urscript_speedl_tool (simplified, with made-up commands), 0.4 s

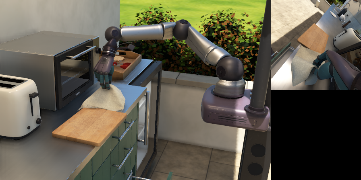R -109 538 1486, 5 99 13, -36 13 -92, 0, tips 16 39 124, 23 55 125, 6 55 124, -10 43 56, -22 42 51. Camera 1535, 1 35 94, 100 -3 0

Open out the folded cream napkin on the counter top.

speedl(in_tool([-0.002, -0.058, 0.097, -0.23, 0.00, 0.00]), a=5)
rq_move(255)
set_thumb([0.000, 0.000, 0.000])
set_index([0.000, 0.000, 0.000])
set_middle([0.000, 0.000, 0.000])
set_ring([0.000, 0.000, 0.000])
set_little([0.000, 0.000, 0.000])
